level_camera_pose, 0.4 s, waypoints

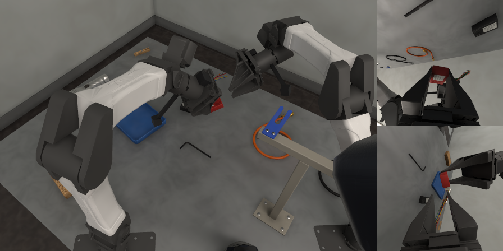R 129 586 595, -87 40 -28, -36 -91 -20, 32. L 43 604 552, 66 68 31, -29 -16 94, 34. Camera 741, 0 78 63, 100 0 0
R532646399413540472464409480032 L511651388566568531471484594034

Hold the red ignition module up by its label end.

R532646398413540471465408481032 L511651388566568531473483595024
